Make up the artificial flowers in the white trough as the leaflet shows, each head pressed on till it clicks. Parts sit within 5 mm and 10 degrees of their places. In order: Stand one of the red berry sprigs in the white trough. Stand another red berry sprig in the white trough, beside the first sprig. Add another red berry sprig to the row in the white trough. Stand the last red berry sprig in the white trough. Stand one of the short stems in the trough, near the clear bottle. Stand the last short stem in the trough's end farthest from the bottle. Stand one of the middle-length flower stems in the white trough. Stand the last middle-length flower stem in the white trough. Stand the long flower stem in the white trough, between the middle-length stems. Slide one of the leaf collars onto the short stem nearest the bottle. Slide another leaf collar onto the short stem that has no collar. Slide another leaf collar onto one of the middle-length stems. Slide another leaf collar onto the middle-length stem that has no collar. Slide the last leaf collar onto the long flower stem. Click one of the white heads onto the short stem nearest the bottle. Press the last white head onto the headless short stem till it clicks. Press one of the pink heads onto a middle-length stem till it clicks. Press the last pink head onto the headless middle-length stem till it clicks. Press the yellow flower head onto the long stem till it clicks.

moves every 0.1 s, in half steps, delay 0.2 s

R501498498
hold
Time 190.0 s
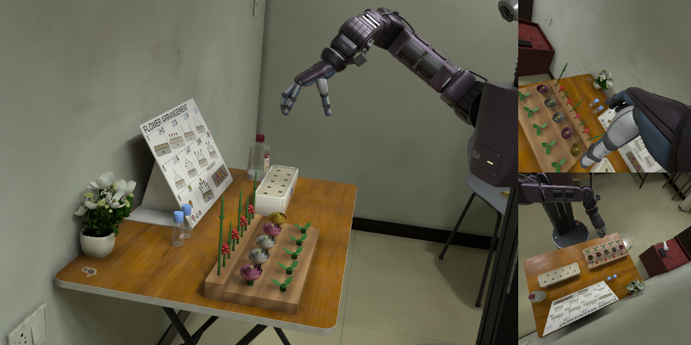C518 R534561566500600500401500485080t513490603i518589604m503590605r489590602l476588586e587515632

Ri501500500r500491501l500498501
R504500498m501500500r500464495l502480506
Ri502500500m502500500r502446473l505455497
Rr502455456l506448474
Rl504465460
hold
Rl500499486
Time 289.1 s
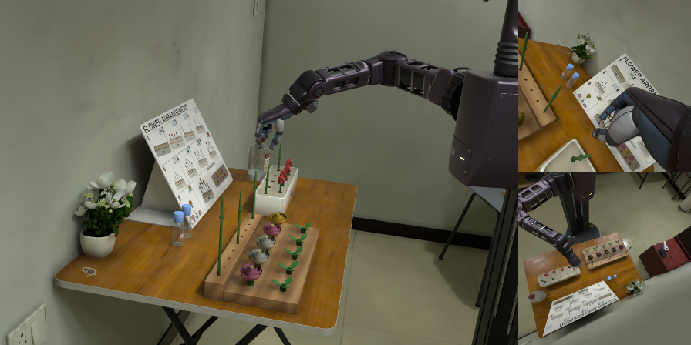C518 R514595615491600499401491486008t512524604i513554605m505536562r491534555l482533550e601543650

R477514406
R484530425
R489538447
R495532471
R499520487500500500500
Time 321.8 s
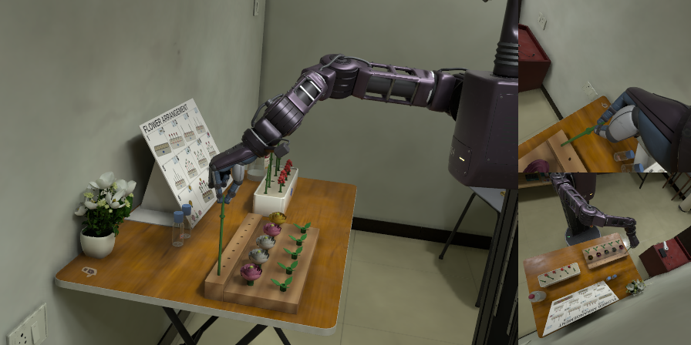C518 R490596513492600499401492487000t513530604i514543606m506537558r492534552l482533546e550541575

R505452518500498500500
R505442529
R505438539
R509436556
R511438571
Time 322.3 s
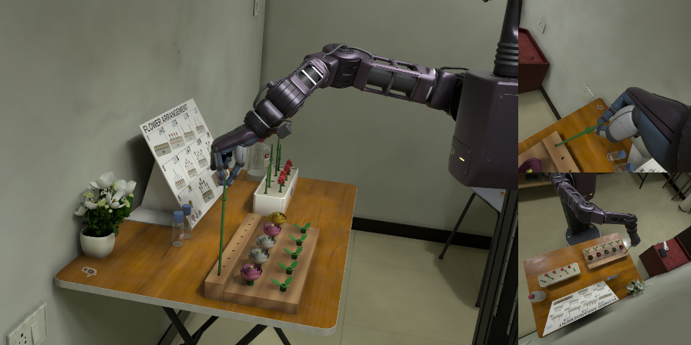C518 R491586516491600499401491486000t513530604i514543606m506537557r492534552l482533546e551534579

R511444586e522464579
R511450596e528468585
R513456604e535476592
R515462612e540486596
R516468618e546492594
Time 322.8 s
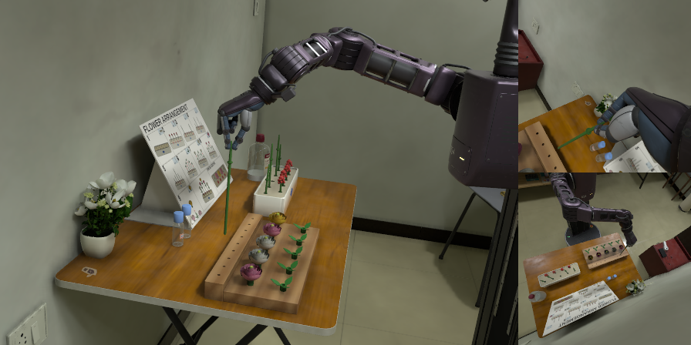C518 R493573534491600499401491486000t513530604i514543606m506537557r492534552l482533546e555526596

R516472618e551498593
R517476621e553502587
R517476621e556506582
R515480620e560512577
R515482620e559516570
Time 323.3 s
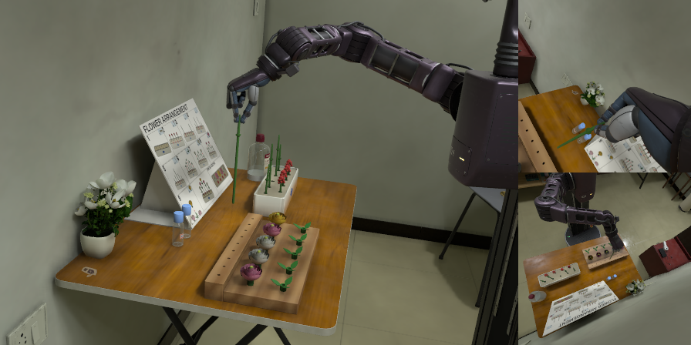C518 R496565562491600499401491486000t513530604i514543606m506537557r492534552l482533546e566524619

R515482620e559516563
R517482621e559514555
R517484621500500500500e558516550
R518488622e557516544
R519490620
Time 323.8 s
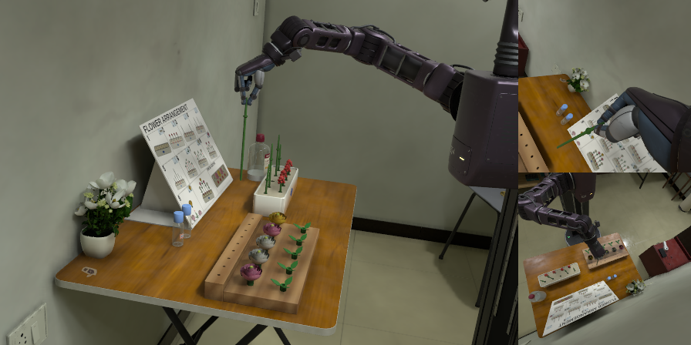C518 R499561592491600499401491486000t513530604i514543606m506537557r492534552l482533546e581528635

R522492620
R528498618
R532504616
R538516611500498500500
R543522602
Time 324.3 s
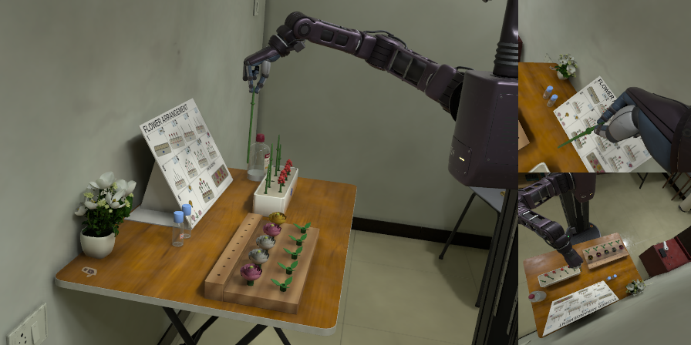C518 R503559622491600498401491486000t512530604i514543606m506537557r492534552l482533546e593532644

R546532590
R545538577
R542542563
R538542551
R534540536
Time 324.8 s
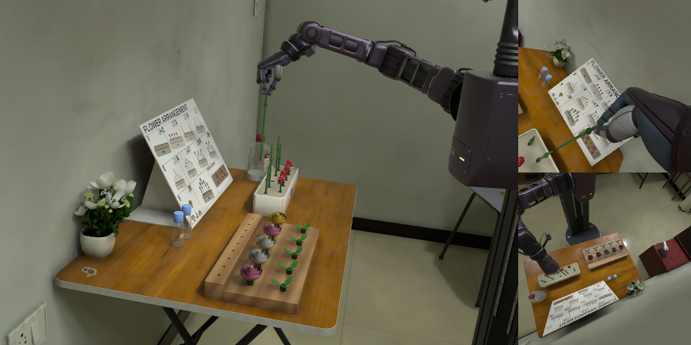C518 R513565646491600498402491485000t512530604i514543606m506537557r492534552l482533546e604539650

R525536524
R517528514
R513520509
R508512503
R504506501
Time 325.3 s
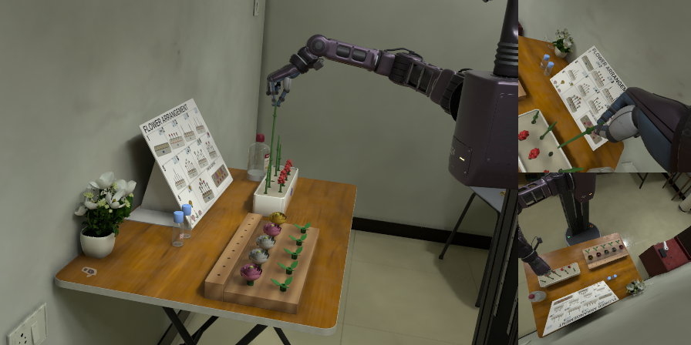C518 R520575655491600498401491485000t512530604i514543606m506537557r492534552l482533546e612543653

hold
R501500498
hold
hold
hold
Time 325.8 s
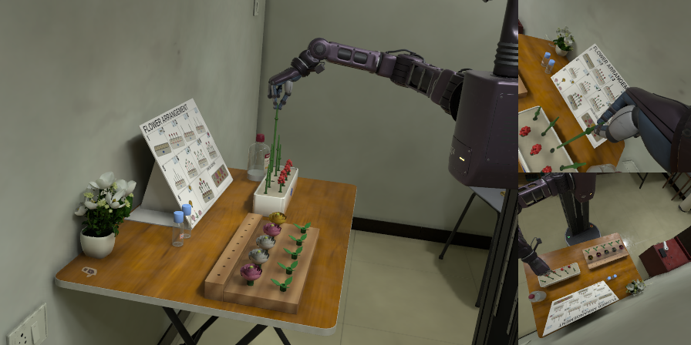C518 R521576656491600498401491485000t512530604i514543606m506537557r492534552l482533546e613544653

hold
hold
R501498496
hold
hold
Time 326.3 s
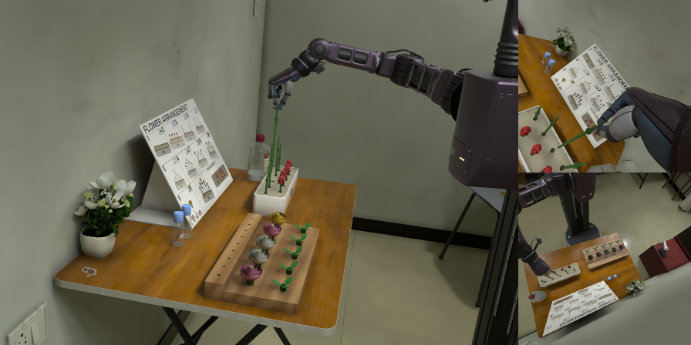C518 R521576656491600498401491485000t512530604i514543606m506537557r492534552l482533546e613544653

hold
R501500498
R501504498
R504506498
R505510496
R505510496
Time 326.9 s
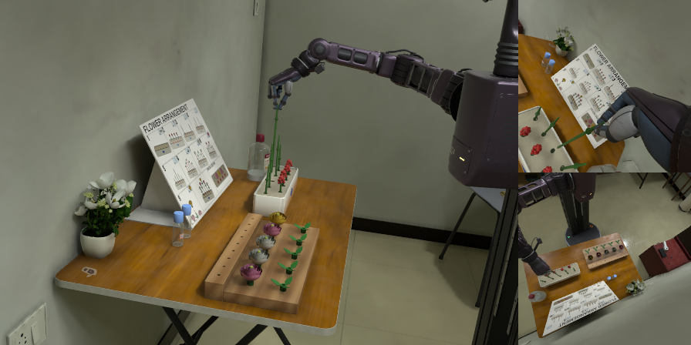C518 R521577656491600498401491485000t512530604i514543606m506537557r492534552l482533546e613544653

R505510496
R505510496
R505512496
R502512497
R499512497
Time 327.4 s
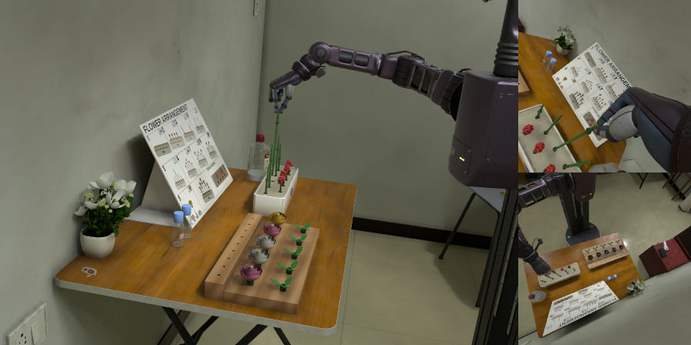C518 R522579655491600498401491485000t512530604i514543606m506537557r492534552l482533546e614545653

R499512497
R501512498
R502510497
R502510497
R501512498
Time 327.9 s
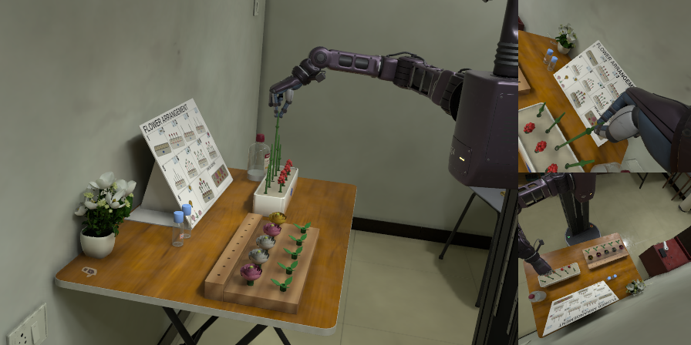C518 R522582655491600498401491485000t512530604i514543606m506537557r492534552l482533546e615545653

R501512498
R499512497
R499512497
R499512497
R499512497
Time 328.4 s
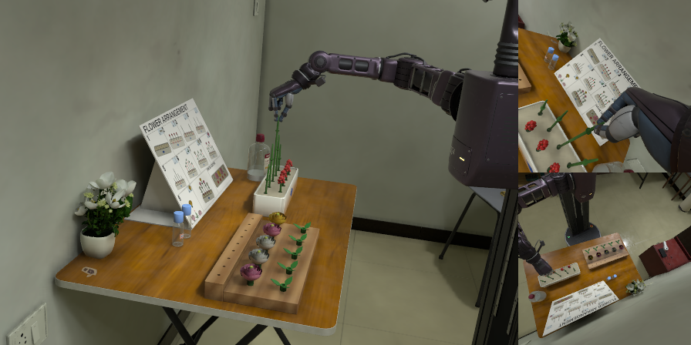C518 R523586655491600498401491485000t512530604i514543606m506537557r492534552l482533546e615546653

R499512497
R499510497
R499510497
R499510497
R499512497
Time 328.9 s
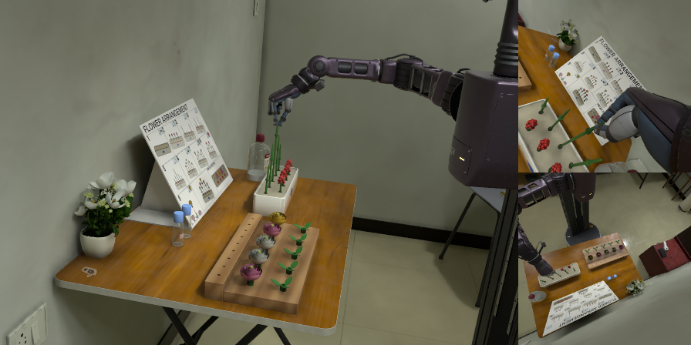C518 R522589655491600498401491485000t512530604i514543606m506537557r492534552l482533546e615546653

R499512497
R499512497
hold
hold
hold
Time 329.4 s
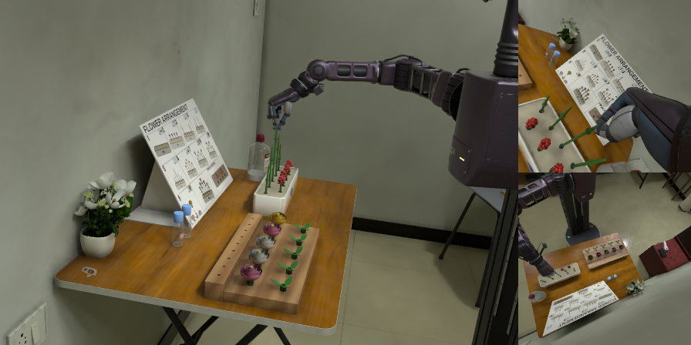C518 R522592655491600498401491485000t512530604i514543606m506537557r492534552l482533546e614547653

Rt501504499i501497499
Rt500501500i500499500
Rt500499500i500501500
Rt500497500i499504501
Rt500495499i499507500
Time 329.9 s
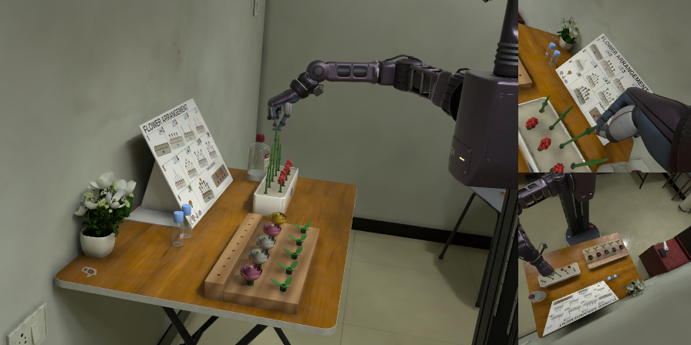C518 R522592655491600498401491485000t512529605i514543605m506537557r492534552l482533546e614547653

Rt500494499i498512499m500500502r500500502l500500501
Rt500497500i499508499m500500504
Rt500501501i499505500l500500502
Ri500500501r500500502
Ri500499500m500500501
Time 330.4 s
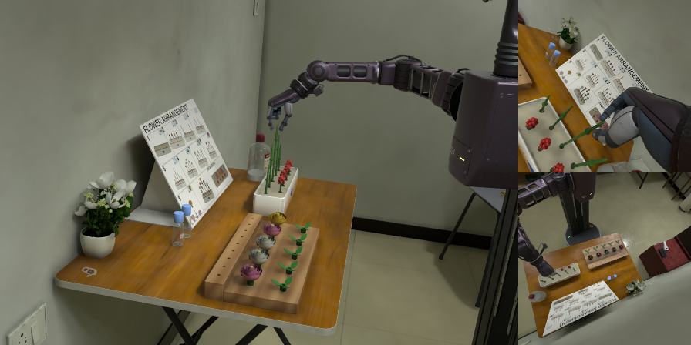C518 R522592655491600498401491485008t512523604i513553605m506537560r492534553l482533547e614547653

Rl500500501
Rr500500501l500500501
Rt500501499
Rm499500501
R501492498l501500501
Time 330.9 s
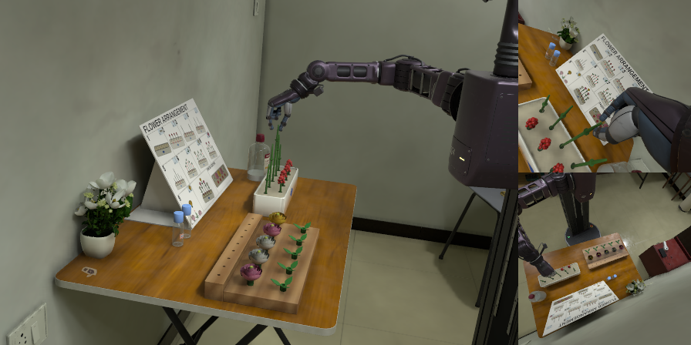C518 R522592655491600498401491485005t512526605i513552605m506537562r492534555l482533549e614547653

R501482498
R501474498
R501470496
R501476496
hold
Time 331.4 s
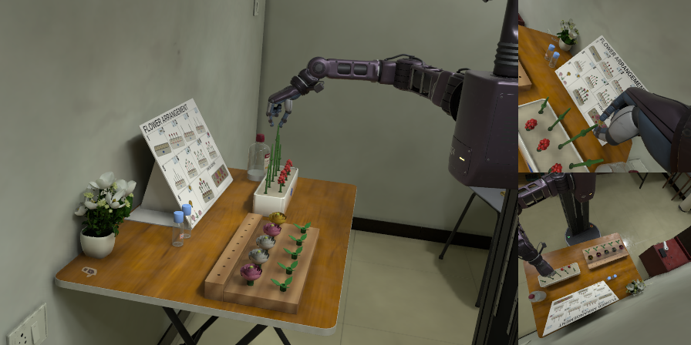C518 R522589655491600498401491485005t512527604i513552605m505537563r492534555l483533550e615547653

R501496498
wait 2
R501498496
R496498488 B501498497
R490500475500498500500 B502495493
R485500461500494500500 B503492489
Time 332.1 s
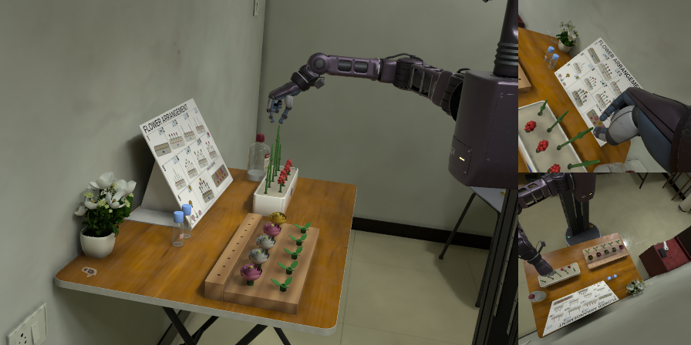C518 R522587655491600498401491485005t512527604i513552605m505537563r492534555l483533550e615546653

R482500450500492500500e483494496 B503489485
R479498441500492500500e480492494 B504487482
R479498434500492500500e477490495 B505486481
R476500434500492500500e473490494 B505487481
R478500438500492500500 B504488483
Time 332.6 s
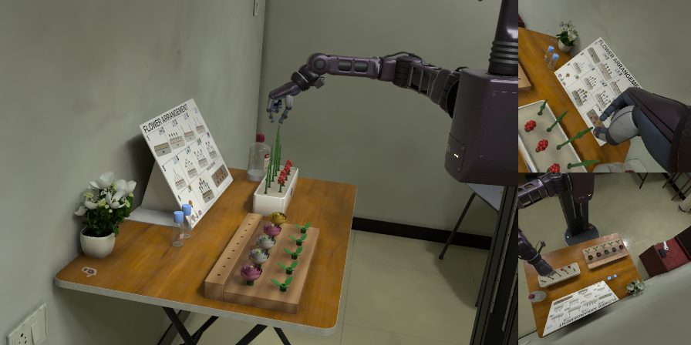C518 R522586655491600498401491485005t512527604i513552605m505537563r492534555l483533550e615545658

R483498446500494500500 B503489485
R489498459500496500500 B503492489
R493498474 B502495493
R495498485500498500500
hold
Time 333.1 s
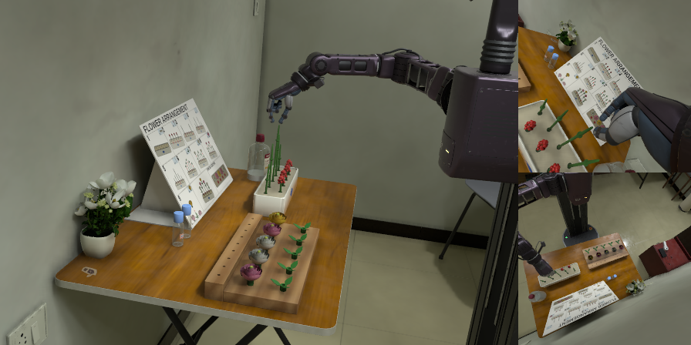C518 R522587655492600498401491486005t512527604i513552605m505537563r492534555l483533550e615543665

hold
hold
hold
R503502492t500496500i499504500
R504504483
R508512462i500504500
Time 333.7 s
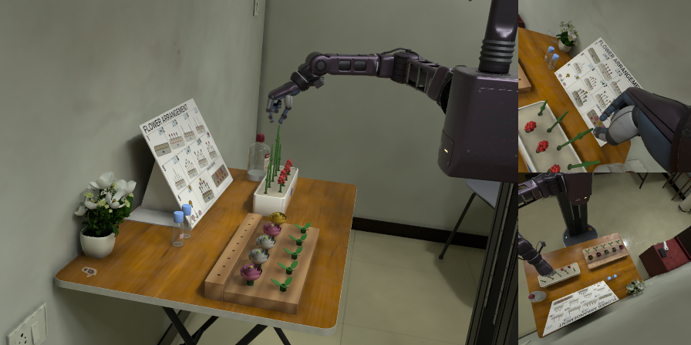C518 R522587655492600498401491485005t512527604i513552605m505537563r492534555l483533550e615543665

R514518442
R518526418498498499500
R521530402
R523536391496498499500
R524538389
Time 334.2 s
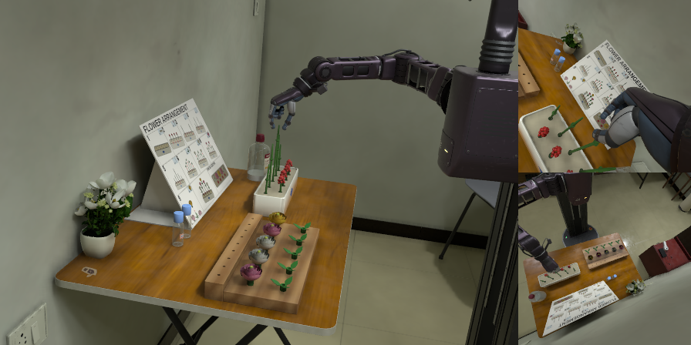C518 R524590645492600498401492485010t512523604i513556605m505537563r492534555l483533550e615544665

R525538392494498498500
R525536399494496498500
R520532418492496497500e474502492
R518528435491496496500
R516524446491494496500
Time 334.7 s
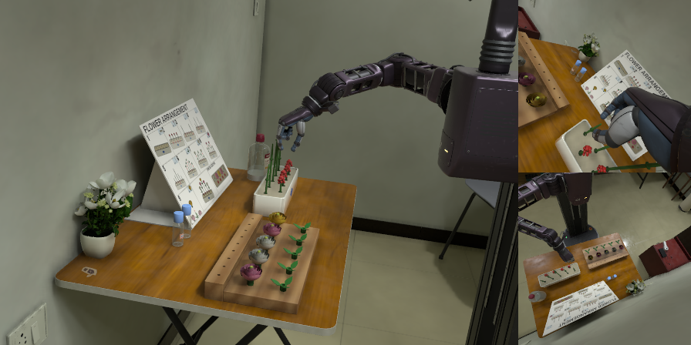C518 R530599620492600495402492484011t512523604i513556605m505537563r492534555l483533550e611546664

R515524448491494496500
R518532435492496497500
R523542422
R527554408497498501500
R528562406497498501500
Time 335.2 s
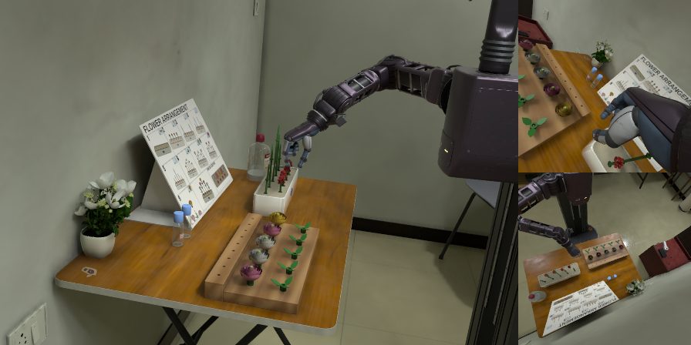C518 R534606605495599487402493480011t512523604i513556605m505537563r492534555l483533550e605548663

R526572412
R523576424e446556465
R516572446
R510560466
R505540484
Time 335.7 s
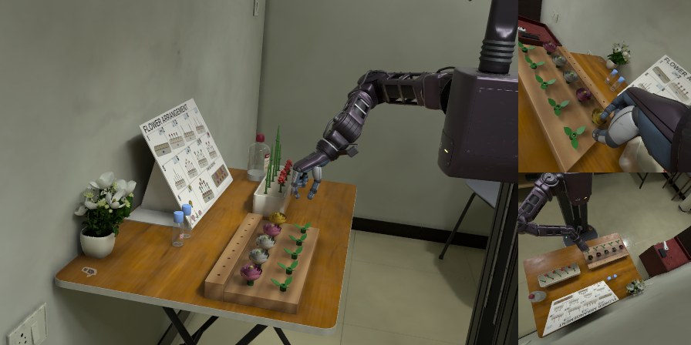C518 R540621585496599485402493480011t512523604i513556605m505537563r492534555l483533550e591560656

R503522492
hold
hold
hold
R501510498498500499500
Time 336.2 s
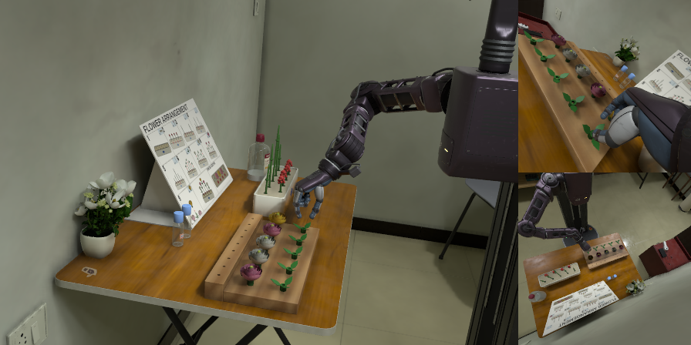C518 R541630580496599485402493480011t512523604i513556605m505537563r492534555l483533550e588566652

R502520497
R502534497
R502540497
R501536498
R501524498
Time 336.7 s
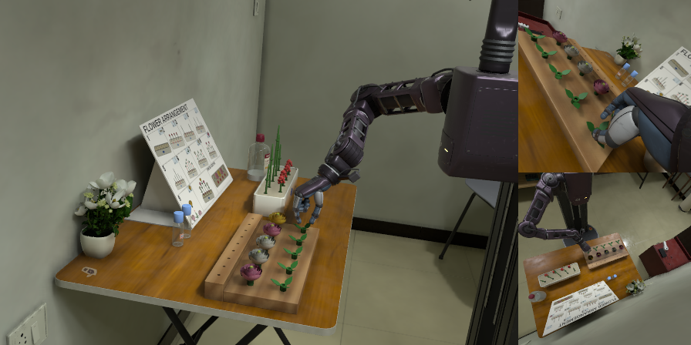C518 R542635580496599484402493480011t512523604i513556605m505537563r492534555l483533550e588568652

R501512498
hold
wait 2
Rt501504500i500496500
hold
Rt500504500i500496500
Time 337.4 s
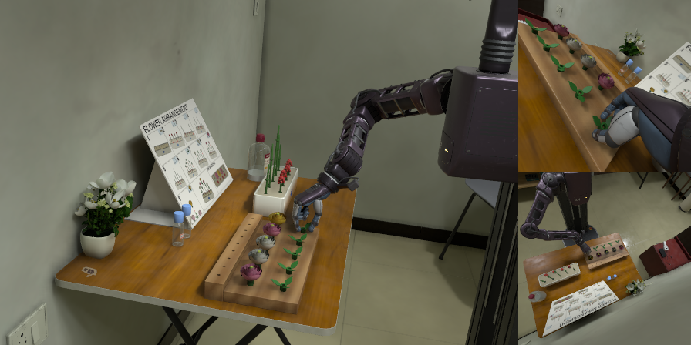C518 R542639580496599484402493480011t512523604i513556605m505537563r492534555l483533550e588572651

Rt500503500i500496500
Rt500503500i500496500
Rt500503500i500496500
Rt500503500i501495500
Rt500502500
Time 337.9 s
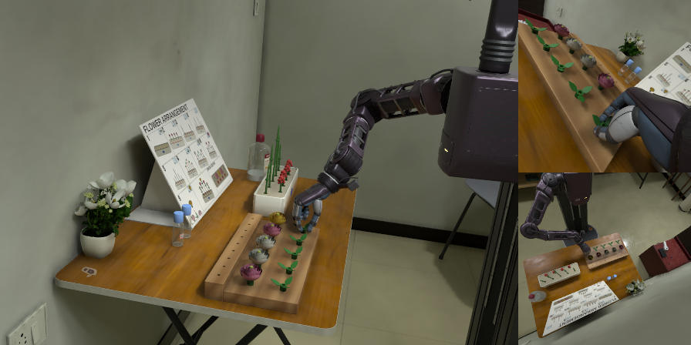C518 R542639580496599484402493480002t513528604i513550605m505537563r492534555l483533550e588572651

Rt500502499i500497499m500500499r500500499l500500499
Rt500503499m500500498r500500498l500500498
Rt500505499i500496499m501500497
Rr500500498l500500498
Rm500500497r500500498
